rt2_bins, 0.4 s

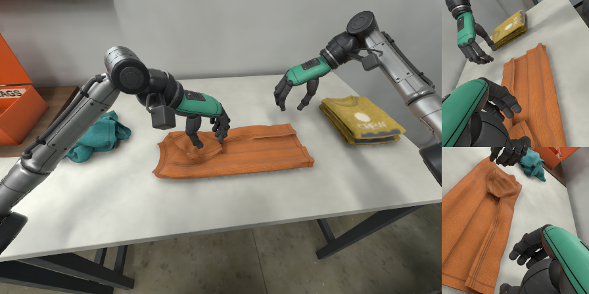R 621 -250 96, 0 1 -100, 9 100 1, 36, tips 15 21 125, 21 72 126, 4 72 125, -13 73 122, -28 74 109. L 484 -5 108, 3 -8 -100, -40 91 -8, 35, tips 15 -22 124, 21 -72 126, 4 -72 125, -13 -73 122, -28 -75 110. Base. Head -4 36. Camera 176 -6 422, 67 -6 -74, -7 -100 1

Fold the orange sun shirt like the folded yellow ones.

0 128 127 124 127 128 132 161 128 128 128 128 128 128 128 128 128 128 128 128 128 128 128 127 76 126 131 130 114 162 128 128 128 128 128 128 128 128 128 128 128 128 128 128 128 128 128 128 128 128
